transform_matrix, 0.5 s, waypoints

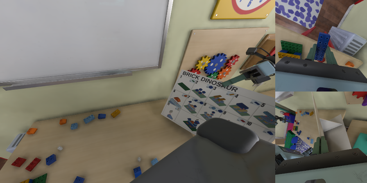R 290 -553 320, 43 59 -68, 32 -81 -49, 3. L 536 519 77, 0 0 -100, 100 -4 0, 30. Base. Camera 179 -40 564, 67 -36 -65, -47 -88 0
right matrix: 0.844 0.322 0.428 0.290 0.008 -0.807 0.590 -0.553 0.536 -0.495 -0.684 0.320; gripper: 0.003
left matrix: 0.042 0.999 -0.003 0.536 0.999 -0.042 -0.003 0.519 -0.004 -0.003 -1.000 0.077; gripper: 0.030
base: 0.000 0.000 0.000

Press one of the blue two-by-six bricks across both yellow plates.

right matrix: 0.845 0.322 0.428 0.288 0.005 -0.804 0.594 -0.553 0.536 -0.499 -0.681 0.320; gripper: 0.000
left matrix: 0.043 0.999 -0.001 0.535 0.999 -0.043 -0.003 0.519 -0.003 -0.001 -1.000 0.078; gripper: 0.000
base: -0.068 -0.075 0.000
